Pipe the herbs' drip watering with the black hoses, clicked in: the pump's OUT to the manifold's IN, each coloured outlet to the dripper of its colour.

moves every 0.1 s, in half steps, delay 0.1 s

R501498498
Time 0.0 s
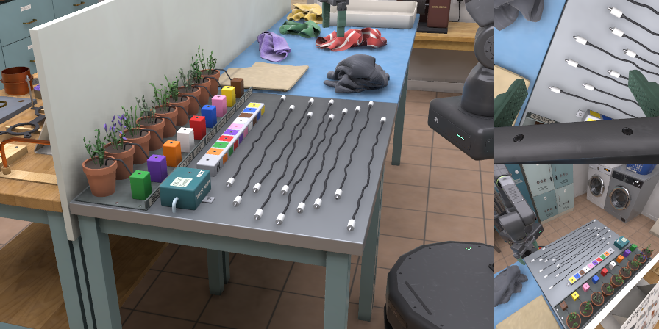C526 R557605681500600500522500403110e625499640

B501503498
B503512493
R502500497 B505523486
B507534480
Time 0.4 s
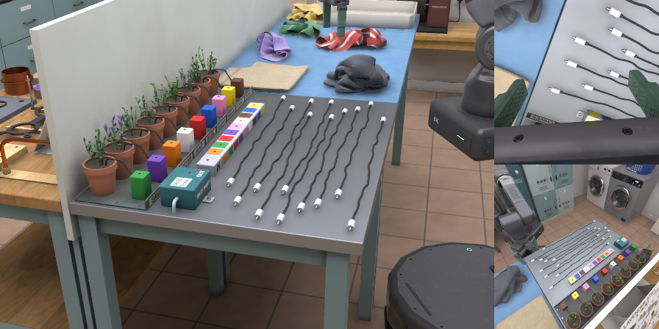C526 R558605679500600500520500402110e626499636

B510544474
B513552469
B514558465
B515561463
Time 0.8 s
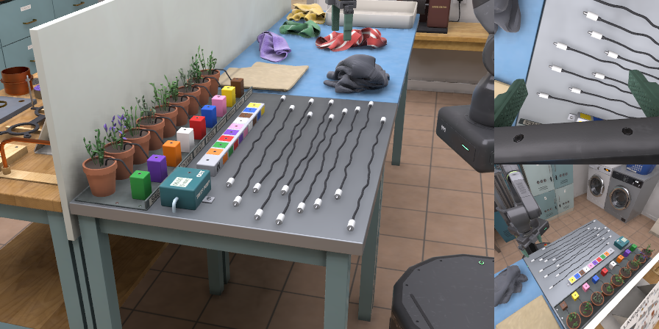C526 R562605666500600500511500401110e626499618

B516563462
B516563462
B515560463
B513555466
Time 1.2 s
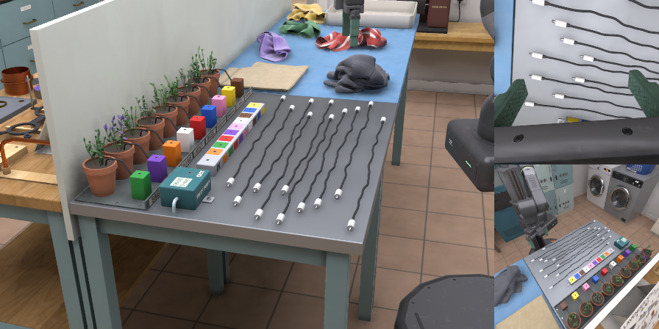C526 R566605649500600500498500400110e623499595

B512549470
B510540476
B507530482
B504520488
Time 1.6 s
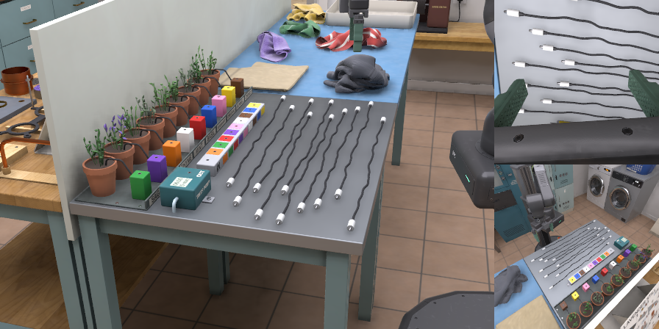C526 R566605639500600500492500400110e620499580

hold
hold
hold
hold
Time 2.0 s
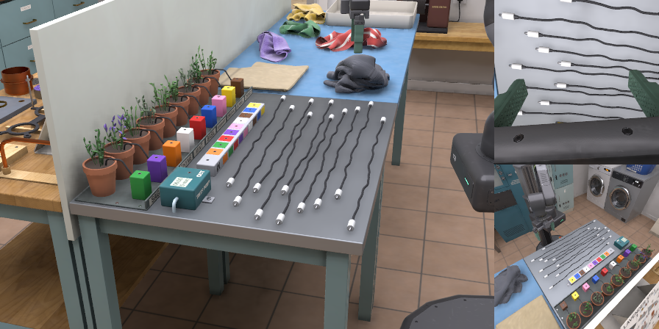C526 R567605639500600500491500400110e619499579

hold
hold
R501498498
Re504506498
hold
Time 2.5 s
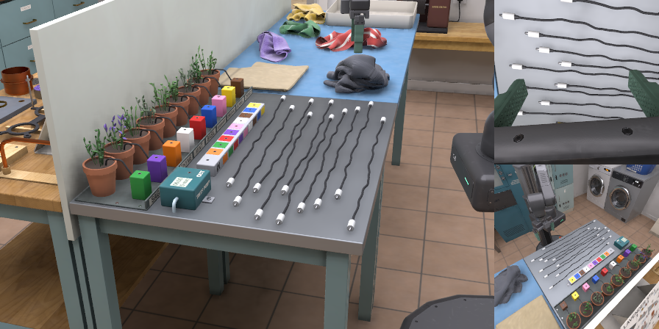C526 R567605639500600500491500400110e619499579

Re506514495
Re510520492
R501498498e511524491
Re511524491
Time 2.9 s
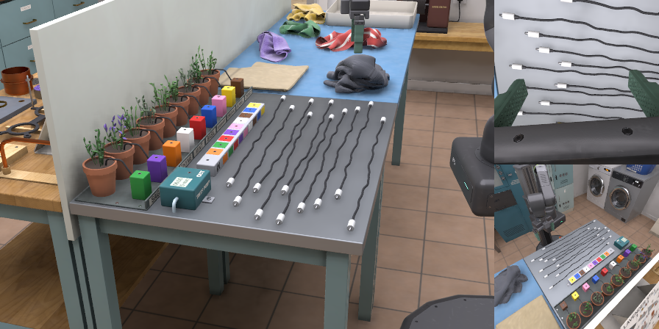C526 R567605639500600500491500400110e621503577

R501496498e511528491
Re512532489
Re512536489
Re512538489
